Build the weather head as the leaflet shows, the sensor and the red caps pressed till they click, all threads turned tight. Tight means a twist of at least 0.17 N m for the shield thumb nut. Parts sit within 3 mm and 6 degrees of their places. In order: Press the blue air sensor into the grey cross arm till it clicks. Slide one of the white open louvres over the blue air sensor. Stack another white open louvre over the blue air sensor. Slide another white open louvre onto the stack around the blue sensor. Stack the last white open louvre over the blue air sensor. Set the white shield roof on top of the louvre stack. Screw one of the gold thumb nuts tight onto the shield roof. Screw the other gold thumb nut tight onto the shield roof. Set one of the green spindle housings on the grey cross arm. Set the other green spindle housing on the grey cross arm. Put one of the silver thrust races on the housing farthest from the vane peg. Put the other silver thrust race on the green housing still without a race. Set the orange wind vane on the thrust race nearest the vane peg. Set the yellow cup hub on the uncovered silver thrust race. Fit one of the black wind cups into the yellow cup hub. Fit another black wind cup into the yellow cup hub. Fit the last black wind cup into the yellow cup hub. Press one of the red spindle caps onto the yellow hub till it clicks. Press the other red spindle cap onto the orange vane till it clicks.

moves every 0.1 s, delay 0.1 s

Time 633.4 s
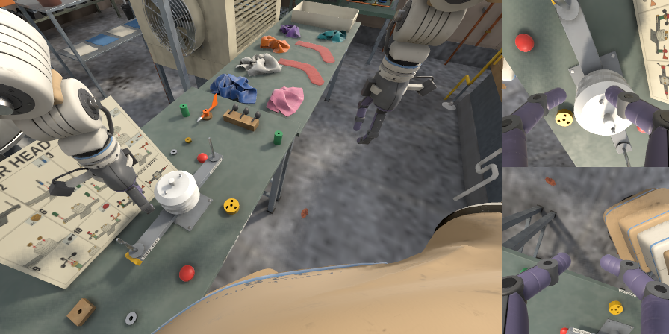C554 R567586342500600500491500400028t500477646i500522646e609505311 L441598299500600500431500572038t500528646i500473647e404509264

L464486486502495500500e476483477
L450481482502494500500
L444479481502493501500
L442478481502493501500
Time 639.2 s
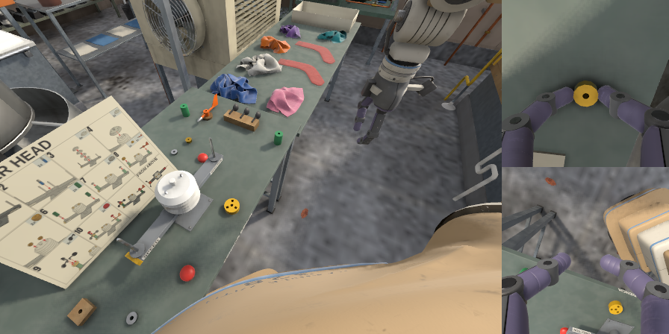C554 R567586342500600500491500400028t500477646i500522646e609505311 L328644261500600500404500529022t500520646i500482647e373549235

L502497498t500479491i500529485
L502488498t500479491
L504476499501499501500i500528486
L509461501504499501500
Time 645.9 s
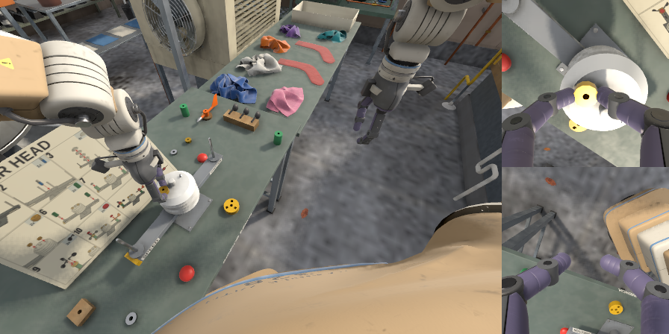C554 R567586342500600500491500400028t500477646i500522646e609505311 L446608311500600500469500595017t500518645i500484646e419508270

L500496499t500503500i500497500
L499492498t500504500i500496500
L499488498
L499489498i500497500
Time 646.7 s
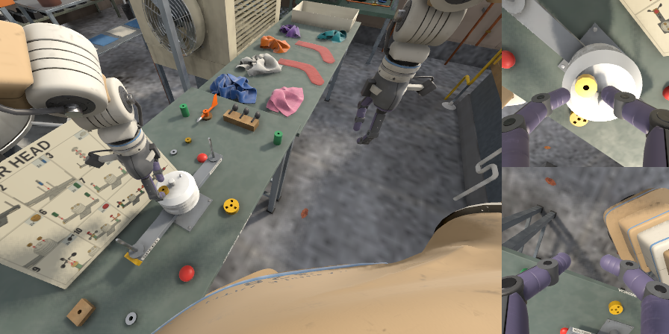C554 R567586342500600500491500400028t500477646i500522646e609505311 L446604311500600500469500595031t500525646i500476647e419505269

Li500499500
L499499498500496500500t500495500i500505500
L499499499500476500500
L499499499500455500500t500495500i500505500
L499499498500445500500t500495500i500505500
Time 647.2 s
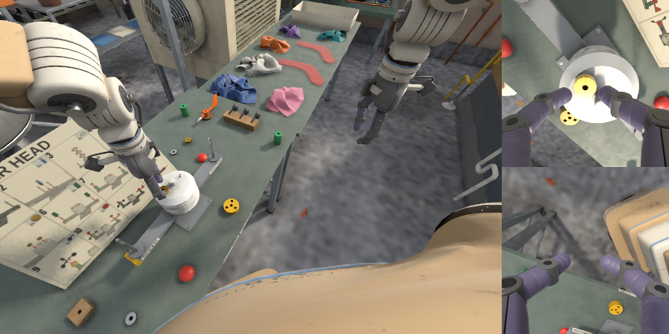C554 R567586342500600500491500400028t500477646i500522646e609505311 L445604311500600500448500585024t500520646i500480647e419506269

L499499498500443500500t500495500i500505500
L499499498500442500500t500495500i500505500e497510503
L500499498500443500500t500495500i500505500
L500499498500443500500t500495500i500505500
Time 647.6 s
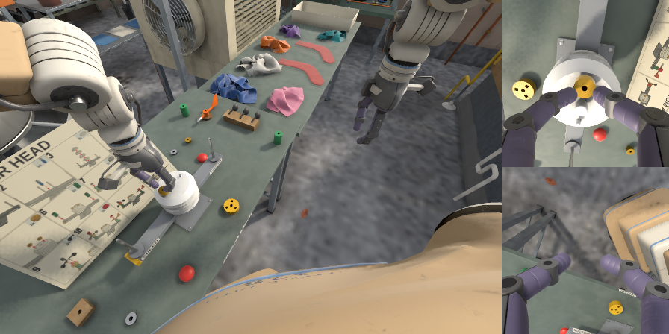C554 R567586342500600500491500400028t500477646i500522646e609505310 L445604311500600500402500517013t500515646i500485647e416511270

L499499498500443500500t500495500i500505500
L499499498500442500500t500495500i500505500e500507502
L500499498500442500500t500495500i500506500e502502501
L500499498500443500500t500495500i500506500e501500500
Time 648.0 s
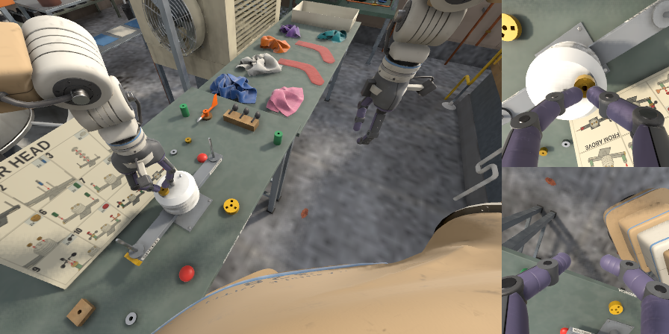C554 R567586341500600500491500400028t500477646i500522646e609505310 L445604311500600500422500437001t500509646i500490647e414515271

L500499498500444500500t500498500i500503499e500501500
L499499499500443500500t500494497i500509496e500501500
L499499499500447500500t500495498i500507497
L499503498500466500500
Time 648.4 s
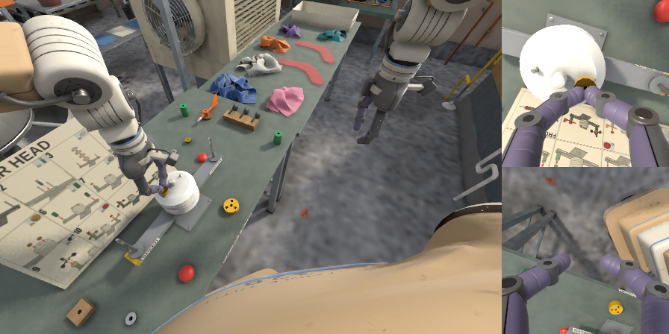C554 R567586342500600500491500400028t500477646i500522646e609505310 L445604311500600500495500400000t500506646i500493647e414515271

L500507498
L499506498501498500500
Lt500494498i500509497
Lt500491496i500514494
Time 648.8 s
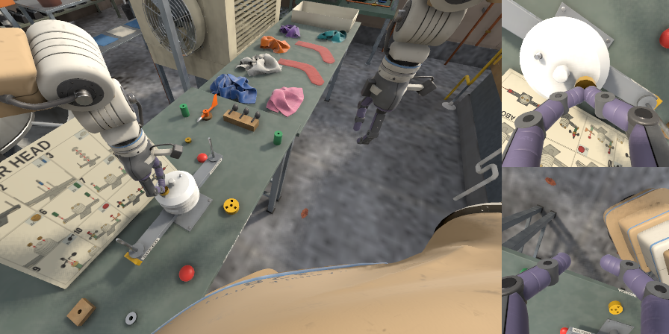C554 R567586342500600500491500400028t500477646i500522646e608505311 L445605311500600500515500401000t500506646i500493647e413517272

Lt500488494i500518491
L500504498500504500500
L500504498500524500500t500489495i500517492e506496501
L500504498500545500500e507492500
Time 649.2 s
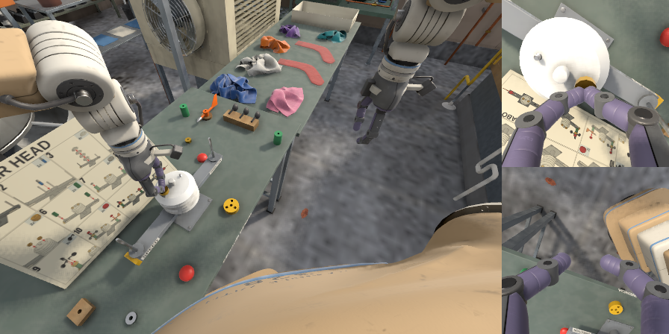C554 R567586342500600500491500400028t500477646i500522646e608505311 L445605311500600500509500400000t500505646i500494646e413517272

L500503498500556500500e507492500
L499503498500558500500
L499503498500559500500
L500503498500559500500e509491499
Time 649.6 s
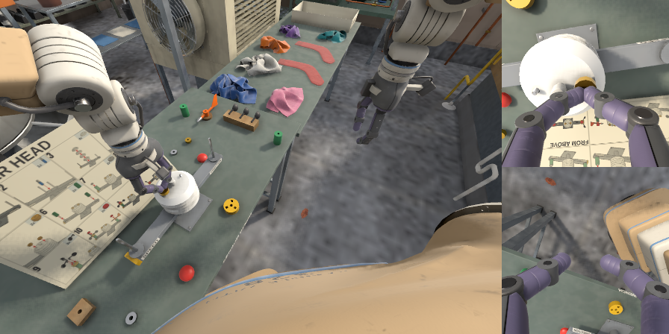C554 R567586342500600500491500400028t500477646i500522646e608505311 L445605311500600500436500423000t500505646i500494646e415513271

L500503498500558500500
L499503498500558500500
L499503498500558500500
L500503498500557500500
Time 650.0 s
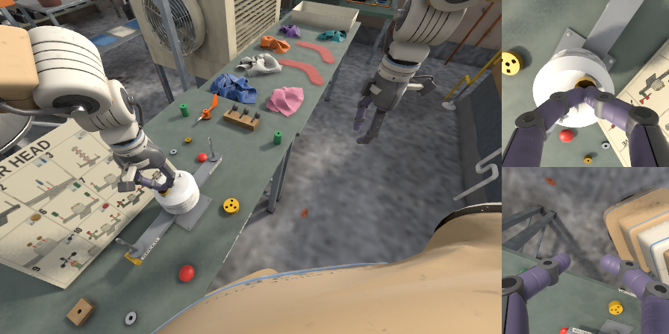C554 R567586342500600500491500400028t500477646i500522646e608505311 L445605311500600500400500497000t500505646i500494646e418508270

L500503498500558500500e507498501
L499503498500558500500e504501502
L499503498500558500500e501504502
L500503498500558500500
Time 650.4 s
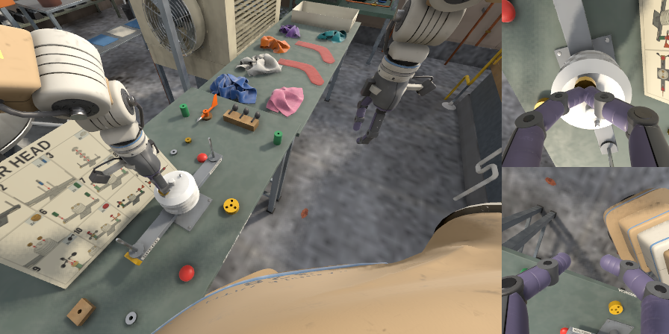C554 R566586342500600500491500400028t500477646i500522646e608505311 L445605311500600500430500571000t500505646i500494646e420506269

L499503498501558500500e502503502
L499503498501557500500e500504502
L499503498500559500500e500506503
L499503498500559500500
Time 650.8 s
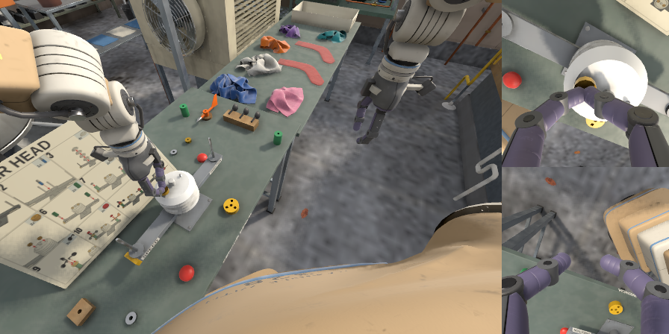C554 R566586342500600500491500400028t500477646i500522646e608505311 L445605311500600500507500600000t500505646i500494646e419506269

L499503498500557500500e503503502
L499503498500559500500e501505502
L499503498500558500500e501505502
L499503498500557500500e502504502
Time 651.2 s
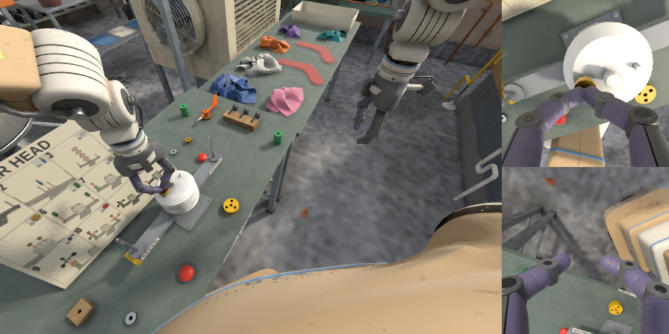C554 R566586342500600500491500400028t500477646i500522646e608505311 L445605311500600500579500561000t500505646i500494646e420506269

L500503498500557500500e502503502
L500503498500558500500e502503502
L499503498500559500500e502503502
L499503498500558500500
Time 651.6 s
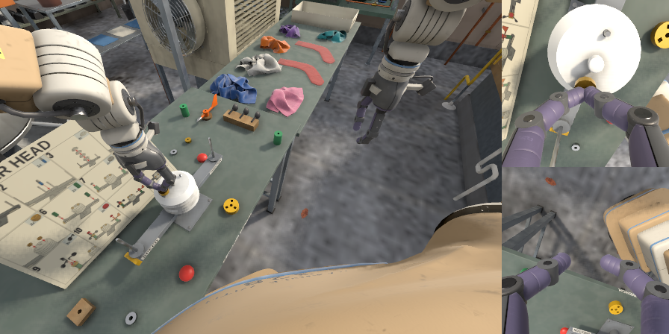C554 R566586342500600500491500400028t500477646i500522646e608505311 L445605311500600500599500483000t500505646i500494646e420506270

L500503498500557500500
L500503498500553500500
L499499498500535500500
L499494498500515500500
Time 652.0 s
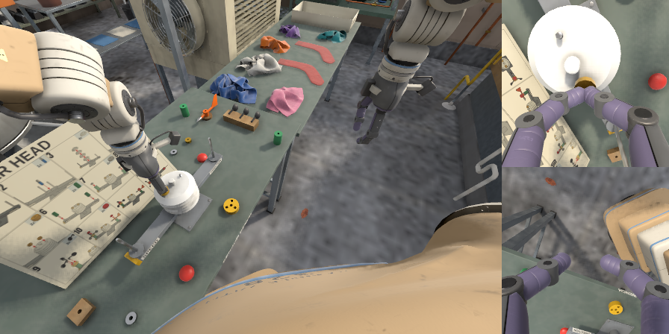C554 R566586342500600500491500400028t500477646i500522646e608505311 L445605311500600500559500419000t500505646i500494646e422503269

hold
L500496498
hold
hold
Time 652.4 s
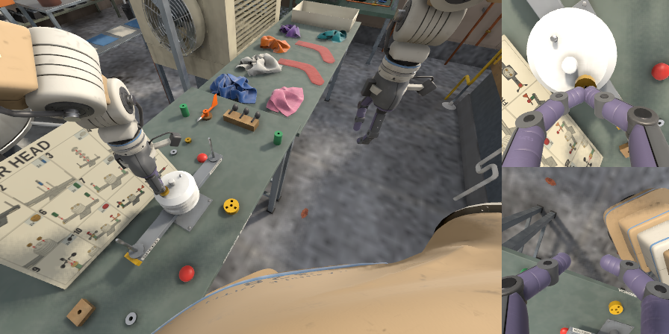C554 R567586342500600500491500400028t500477646i500522646e609505311 L445604311500600500554500416000t500505646i500494647e423502268

L499499498500477500500
L499499498500454500500
L499499499500445500500t500492496i500513494
L499499499501444500500t500498499i500505498
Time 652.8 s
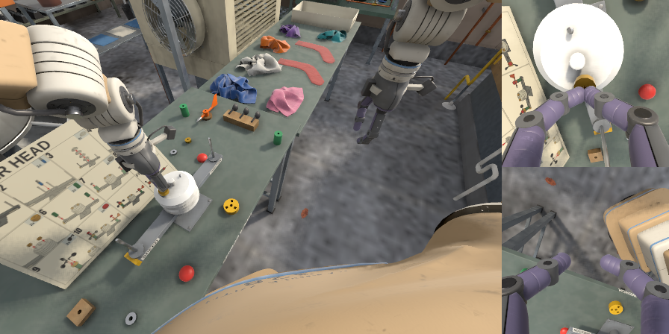C554 R567586342500600500491500400028t500477646i500522646e609505311 L445604311500600499584500445000t500505646i500494647e421503268

L500499498501444500500i500504498
L500499498500445500500
L500499498500445500500t500498498
L499499498500444500500
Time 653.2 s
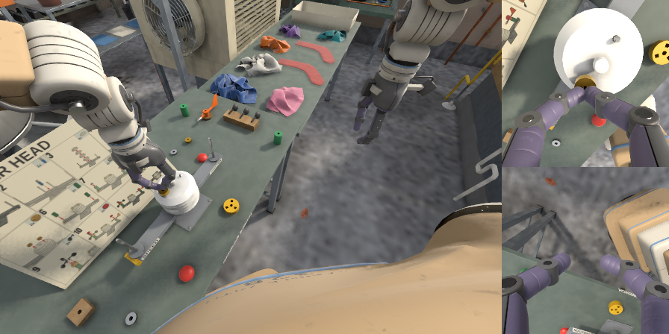C554 R567586342500600500491500400028t500477646i500522646e609505311 L446604311500600500597500525000t500506646i500493647e417508269

L499499498500444500500
L499499498500444500500i500504498
L500499498500445500500
L500499498500444500500e499508502
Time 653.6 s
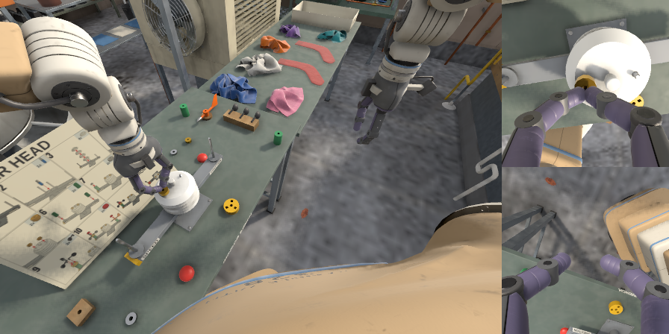C554 R567586342500600500491500400028t500477646i500522646e609505310 L445604311500600500548500588000t500507645i500494646e414513270

L499499498500443500500e503503502
L499499498500444500500e503500501
L500499498500445500500e503500501
L500499498500445500500e503500501
